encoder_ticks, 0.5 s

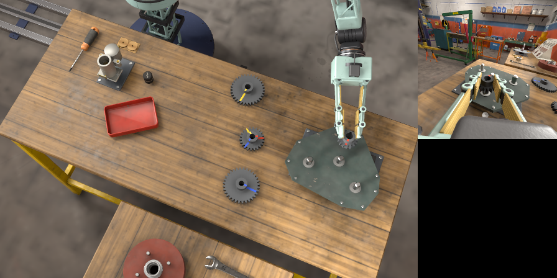R joints 10 68 90 68 -66 -21, 965 -453 113, 32 -92 -25, -95 -32 -1, 38. Torso joints 258. Camera 841 -1157 1604, -18 32 -93, 92 39 -5
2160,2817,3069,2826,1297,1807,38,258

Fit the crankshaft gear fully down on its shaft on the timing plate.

2160,2837,3060,2819,1297,1818,29,258
